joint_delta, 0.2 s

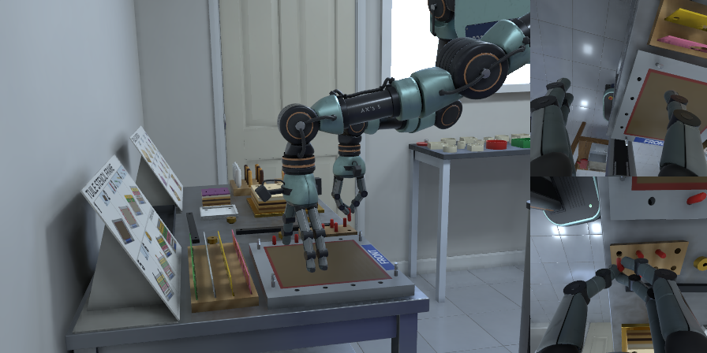R joints -19 24 113 22 -91 17, 319 -330 82, 0 0 -100, 99 -14 0, 0, tips 0 -7 145, 12 12 147, -12 2 144. L joints 51 -17 28 -11 -80 106, 619 53 128, 0 0 -100, 0 -100 0, 126, tips 0 75 145, 12 -74 147, -12 -74 147. Torso joints 932. Base. Camera 956 891 450, -30 -93 -20, -95 32 -3

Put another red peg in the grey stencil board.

R515505550513449522500t500508496i500489496m500498499 L501500498501501500500 B500500500
